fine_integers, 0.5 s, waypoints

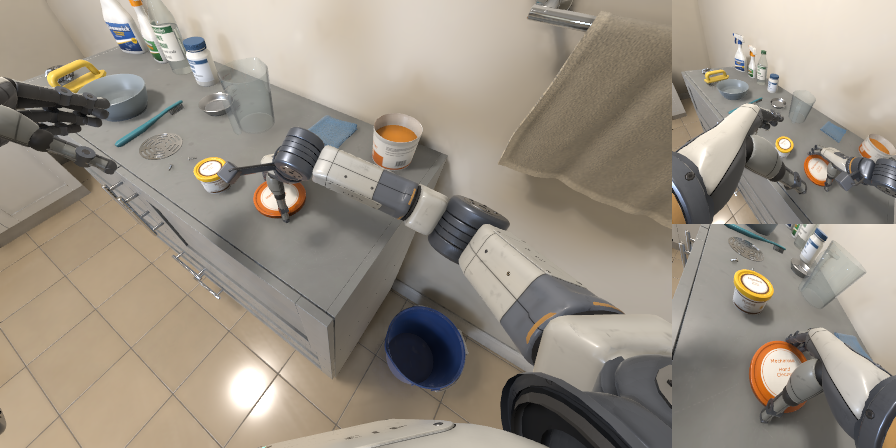R 526 48 10, 0 11 -99, 97 24 2, 96, tips 15 -17 121, 21 111 122, 4 113 122, -13 109 120, -28 103 103. L 446 228 254, 28 -71 -65, -95 -29 -9, 96, tips 15 12 123, 21 -106 124, 4 -106 125, -13 -107 122, -28 -104 102. Camera 111 -12 467, 57 -10 -82, -17 -99 0
52639,4807,1030,-18901,-24137,-1350,9600,1519,-1697,12124,2130,11125,12187,390,11311,12163,-1253,10940,12049,-2815,10340,10262,44637,22829,25448,19934,-15400,9937,9600,1504,1196,12310,2112,-10563,12425,399,-10617,12531,-1257,-10692,12153,-2815,-10436,10223

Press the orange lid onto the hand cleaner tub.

52955,2896,3772,-18905,-24096,-1267,9600,1487,-868,12437,2104,10636,12386,390,11111,12263,-1245,10857,12072,-2812,10377,10328,44690,22820,25471,19939,-15400,9932,9600,1503,1196,12309,2112,-10563,12425,399,-10616,12531,-1257,-10692,12153,-2816,-10435,10223
